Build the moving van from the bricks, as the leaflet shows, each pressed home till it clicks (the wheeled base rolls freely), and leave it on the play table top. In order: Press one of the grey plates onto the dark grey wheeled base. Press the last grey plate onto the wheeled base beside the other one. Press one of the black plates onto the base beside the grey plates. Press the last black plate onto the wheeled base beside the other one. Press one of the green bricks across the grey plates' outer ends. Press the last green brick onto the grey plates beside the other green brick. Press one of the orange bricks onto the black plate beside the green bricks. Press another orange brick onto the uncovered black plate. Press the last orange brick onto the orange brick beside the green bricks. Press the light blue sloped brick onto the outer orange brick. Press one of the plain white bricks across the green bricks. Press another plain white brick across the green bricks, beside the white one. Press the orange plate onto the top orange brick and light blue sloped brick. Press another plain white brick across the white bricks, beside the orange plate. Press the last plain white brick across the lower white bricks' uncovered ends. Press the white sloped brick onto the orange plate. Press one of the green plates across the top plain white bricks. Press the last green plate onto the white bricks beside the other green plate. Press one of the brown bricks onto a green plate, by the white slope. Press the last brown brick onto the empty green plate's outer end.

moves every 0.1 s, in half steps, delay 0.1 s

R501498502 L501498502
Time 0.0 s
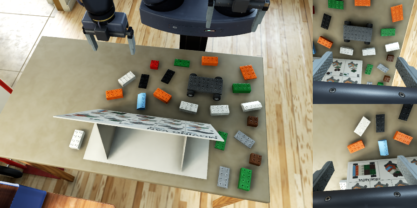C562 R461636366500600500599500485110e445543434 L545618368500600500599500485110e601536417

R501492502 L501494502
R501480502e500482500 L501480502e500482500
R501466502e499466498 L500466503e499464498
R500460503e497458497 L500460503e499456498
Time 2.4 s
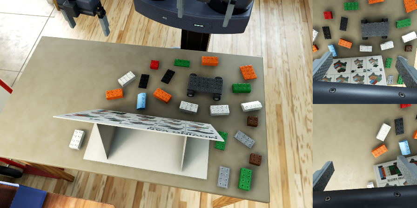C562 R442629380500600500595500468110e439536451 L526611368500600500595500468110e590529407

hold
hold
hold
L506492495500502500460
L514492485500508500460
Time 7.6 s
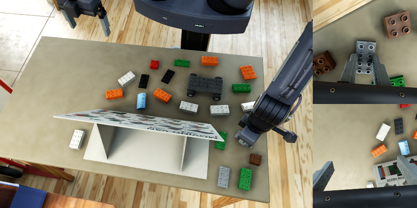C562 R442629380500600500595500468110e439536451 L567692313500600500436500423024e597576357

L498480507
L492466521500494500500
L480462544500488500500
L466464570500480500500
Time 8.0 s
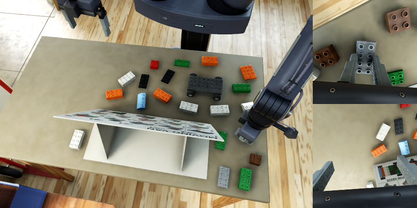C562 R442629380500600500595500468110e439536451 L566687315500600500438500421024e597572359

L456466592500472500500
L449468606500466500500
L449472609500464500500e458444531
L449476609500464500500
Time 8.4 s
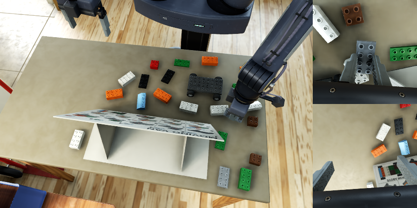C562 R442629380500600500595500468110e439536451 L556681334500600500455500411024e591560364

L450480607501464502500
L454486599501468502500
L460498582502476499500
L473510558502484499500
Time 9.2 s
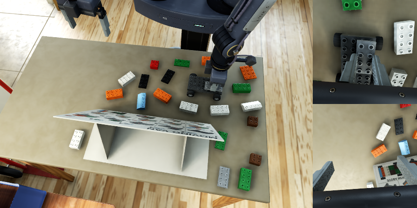C562 R442629380500600500595500468110e439536451 L543681360500600500482500402024e572550371

hold
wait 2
L503500500
hold
hold
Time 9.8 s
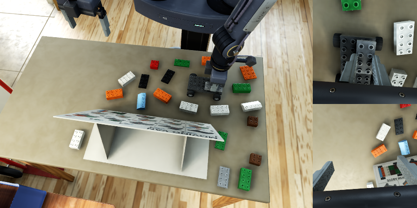C562 R442629380500600500595500468110e439536451 L544681360500600500482500402024e572550371

hold
L503500500
L506502500
L504506502
L501508502
L499506498
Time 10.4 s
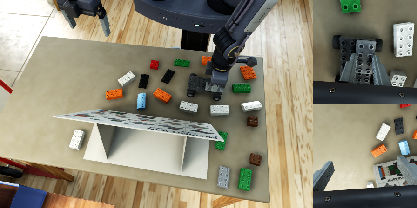C562 R442629380500600500595500468110e439536451 L544682359500600500482500402024e572551370

L499504496498498501500
L502508499
L501512502
L501518502
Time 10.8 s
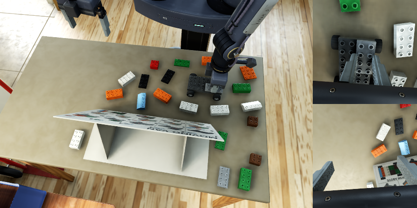C562 R442629380500600500595500468110e439536451 L544683359500600500483500402024e571551370

L501520502
L504512502
L504504502
L504502502
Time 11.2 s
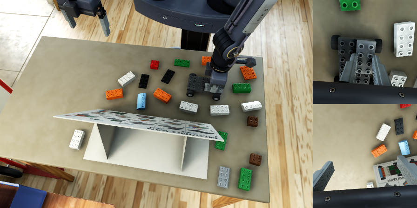C562 R442629380500600500595500468110e439536450 L544683359500600500482499402024e571551370

hold
hold
hold
L501498502
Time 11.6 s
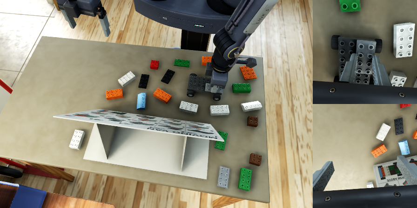C562 R442629380500600500595500468110e439536451 L544683359500600500483500402024e571551370

L501494502
L500492500
L498494501
L500500503
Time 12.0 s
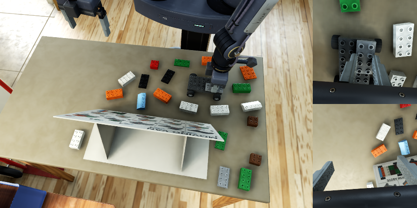C562 R442629380500600500595500468110e439536451 L544682359500600500483500402024e572551370

L500506503
L501506504
L502506506
L501506504
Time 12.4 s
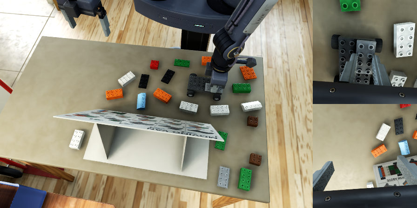C562 R442629380500600500595500468110e439536451 L544683359500600500483500402024e571551370

L501510502
L501516502
L503518500
L503508500
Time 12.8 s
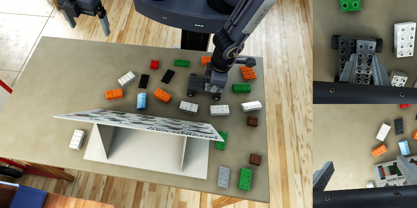C562 R442629380500600500595500468110e439536451 L544683360500600499483499402024e570551370

L503496500
L501494502
hold
hold
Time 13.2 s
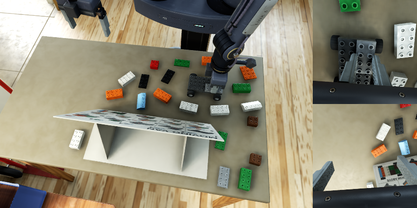C562 R442629380500600500595500468110e439536451 L544683359500600500483500402024e571552370

hold
L501498502500500500540
L501498502500500500540
L501498502500500500540
L501498502500500500540
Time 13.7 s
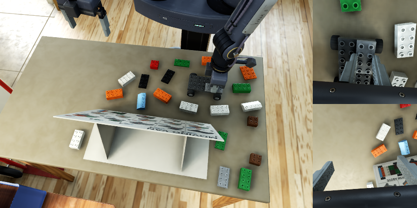C562 R442629380500600500595500468110e439536451 L544683360500600500483500402024e571551370

L501500502500500500540
L500500500500500500531
hold
hold
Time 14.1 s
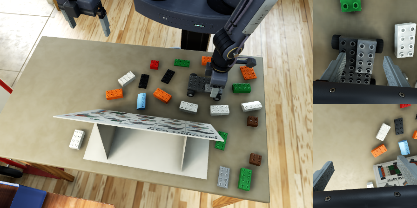C562 R442629380500600500595500468110e439536451 L544683359500600500483500402064e571551370

hold
hold
L501496502
L501482502
L502464499
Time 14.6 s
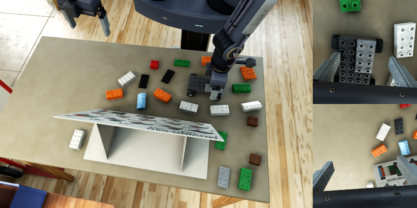C562 R442629380500600500595500468110e439536451 L544683359500600500483500402084e571551370

L508446482
L516436457500502503500
L527450418501502507500
L536474386504502510500
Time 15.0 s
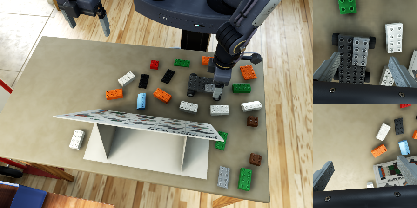C562 R442629380500600500595500468110e439536451 L545673355499600500482500402084e580547374

L542492368503502513500
L540498367502504514500
L534500369501504513500
L526498369502504511500
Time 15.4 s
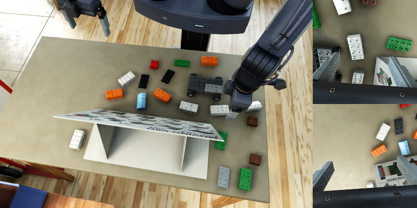C562 R442629380500600500595500468110e439536451 L553670330491600502480500402084e594555370

L495494369502504511500
L466490373501504513500
L453502382501504513500
L455518385501502510500
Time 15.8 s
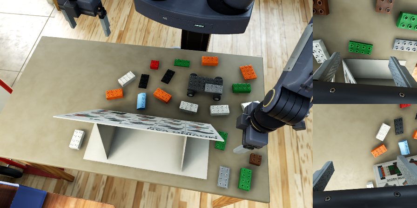C562 R442629380500600500595500468110e439536451 L553669304482598505478501403084e596570359

L467536404499502508500
L474548425
L487548458498500504500
L493540482
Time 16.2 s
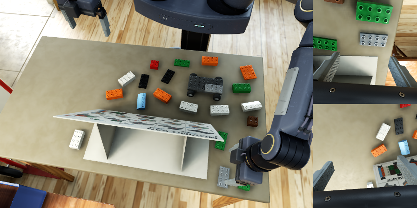C562 R442629380500600500595500468110e439536451 L547676284476597507476501403084e585591350

L499524496
hold
L501500502499500498500
hold
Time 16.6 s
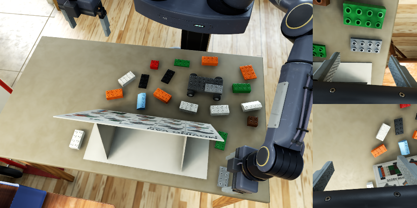C562 R442629380500600500595500468110e439536451 L546682281475597506476500403084e582598348

hold
hold
hold
L498496504
hold
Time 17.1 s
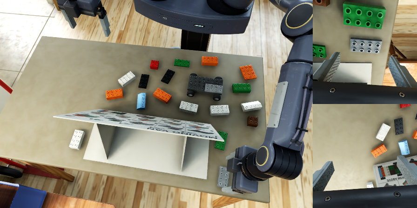C562 R442629380500600500595500468110e439536451 L546682281476597506476500403084e582598348

hold
hold
L500518500
L499536498500498500500
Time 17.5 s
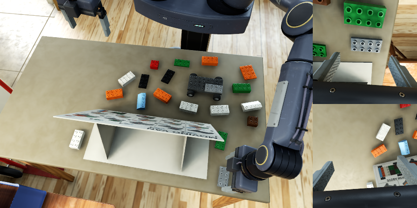C562 R442629380500600500595500468110e439536451 L546682281476597506476500403084e582597348

L498542501
L497534503
L497528503
L497520503
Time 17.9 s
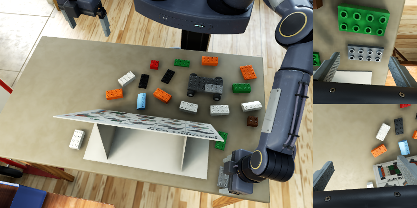C562 R442629380500600500595500468110e439536451 L545690281476597506477500403084e581603348

L498510501
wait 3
L500498503500500500468
hold
hold
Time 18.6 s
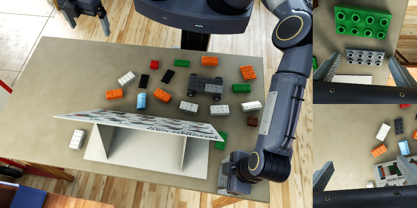C562 R442629380500600500595500468110e439536451 L545692281476597506477500403084e580605347

hold
hold
hold
L503490503
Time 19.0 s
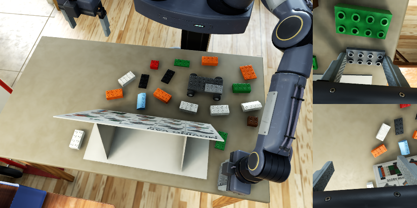C562 R442629380500600500595500468110e439536451 L545692281476597506477500403063e580605347

L503478503
L508462512
L517452528
L532456552
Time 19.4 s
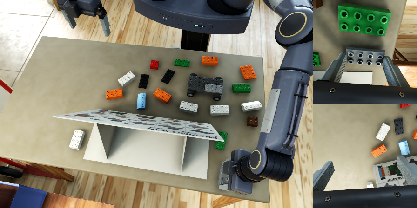C562 R442629380500600500595500468110e439536451 L545688282476597506477500403063e582601348

L547470578
L557490593
L560502599e577440539
L552518587
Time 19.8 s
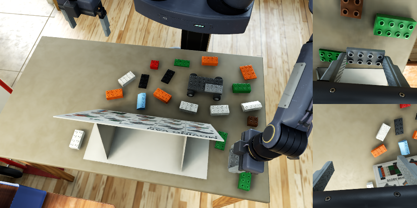C562 R442629380500600500595500468110e439536451 L553682295476597505477499403063e595584353

L537536563
L520544535
L507538518
L501524507
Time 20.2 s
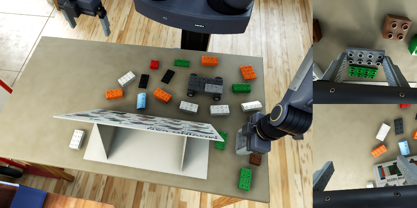C562 R442629380500600500595500468110e439536451 L562688308476597506477500403063e604581358

hold
L500500500
hold
hold
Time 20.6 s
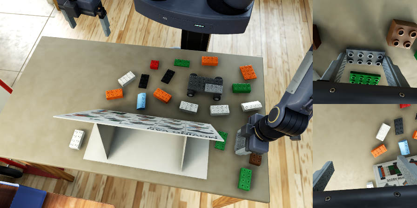C562 R442629380500600500595500468110e439536451 L562692309476597506477500403063e604582357

L498498501500500500521
hold
hold
hold
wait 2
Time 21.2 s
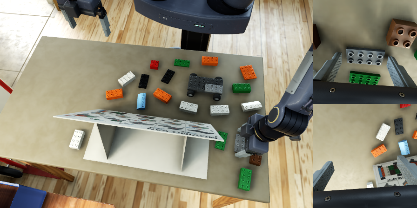C562 R442629380500600500595500468110e439536451 L562692309476597506477500403083e604582357

L501492502
L501480502499500498500
L501466502498502491500
L503456500494502478500
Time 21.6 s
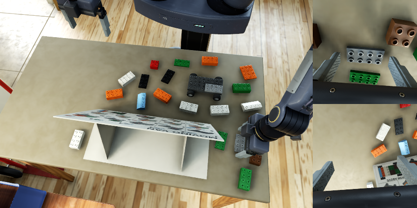C562 R442629380500600500595500468110e439536451 L562690309476597506477500403084e604581357

L504458499492500470500
L503470500492500467500
L503490500493500474500
L501508502
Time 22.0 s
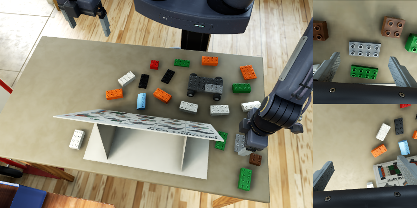C562 R442629380500600500595500468110e439536451 L562683309494600502476500403084e595572358

L503514503
L501508502
hold
hold
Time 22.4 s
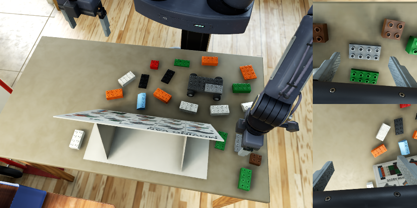C562 R442629380500600500595500468110e439536451 L563685309500600500476500403084e591571358

hold
L501498502500500500478
hold
hold
hold
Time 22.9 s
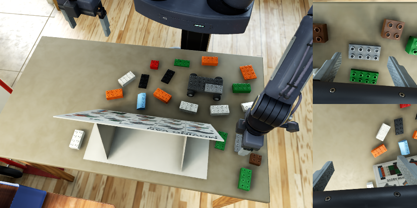C562 R442629380500600500595500468110e439536451 L563685309500600500476500403072e591571358

hold
hold
L500504503
L500516503
L500524503
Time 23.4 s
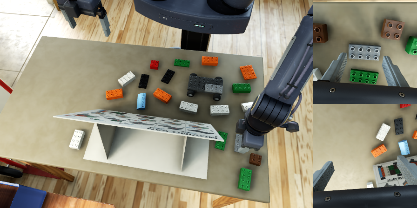C562 R442629380500600500595500468110e439536451 L563685309500600500476500403062e591571357

L501526502
L501524502
L500520503
L498512501
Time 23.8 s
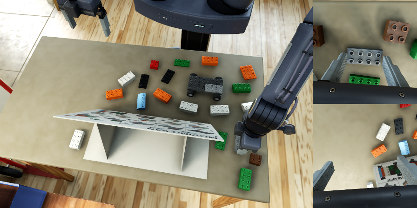C562 R442629380500600500595500468110e439536451 L563690309500600500476500403062e591575356

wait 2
R501500502500500500460 L501500502500500500484
R501500502500500500460
R500498503500500500460
R500498503
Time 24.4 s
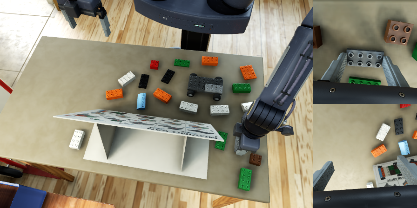C562 R442629380500600500595500468110e439536451 L563692309500600500476500403062e590576355

hold
R501498502500500500462
hold
hold
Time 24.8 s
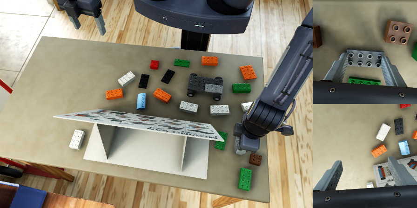C562 R442629380500600500595500468071e439536451 L563692309500600500476500403056e590576355

hold
hold
L500498503
R506494500500496500500 L500486506500502500500
R516492500500490500500 L498472513500506500500
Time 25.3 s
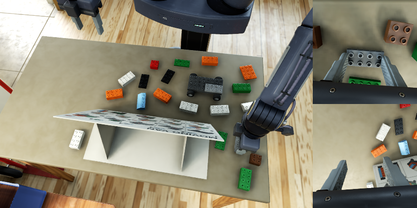C562 R442629380500600500595500468062e439536451 L563692309500600500476500403056e590576355

R531514496500474500500 L491462535500522500500
R543546494500456500500 L483462560500538500500
R552570492500440500500 L478464581500554500500
R553576494498432501500 L476470588500562500500
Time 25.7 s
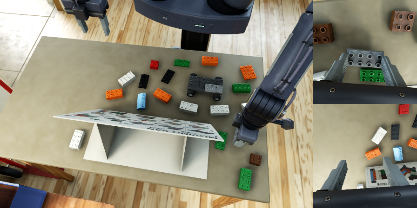C562 R448632379500600501599500485062e438537448 L561685315500600500462500407056e591569359

R553578494497424500500 L475474590500566500500
R550574493499424498500 L476476588500566500500
R547572493500426500500 L477478586500566500500
R547574493500426500500 L477478586500568500500
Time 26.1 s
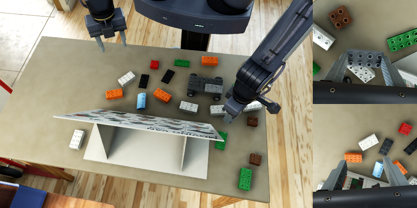C562 R458648377500600500594500535062e434543436 L556680333500600500426500433056e592560365

R547572493500426500500e486550432 L479480585502568499500
R547572493500426500500e488556431 L478482588502566499500
R550580493499424498500 L474484595500568500500
R549582492499428498500 L475490596501564502500
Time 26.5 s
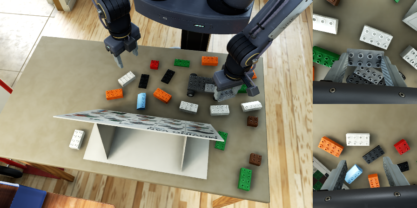C562 R468663376500600501563500578062e432553422 L551676350500600500403500476056e592554370

R543578494498438501500 L477506584501554502500
R534568497498450501500 L483524565502540499500
R520552499500470500500 L490532538502522499500
R509536498499486498500 L496530517
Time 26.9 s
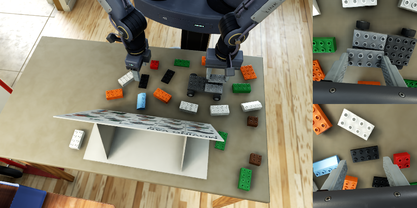C562 R477679374500600500522500597062e434564408 L546677367500600500401500514056e587552370

R503518500
R500506503 L501506502
hold
hold
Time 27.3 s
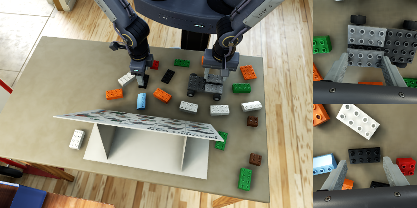C562 R478685374500600500516500599062e435568405 L546681369500600500402500518056e584554368

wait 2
L500498500
R500496503
L500500500
R501498502 L501500502498500501500
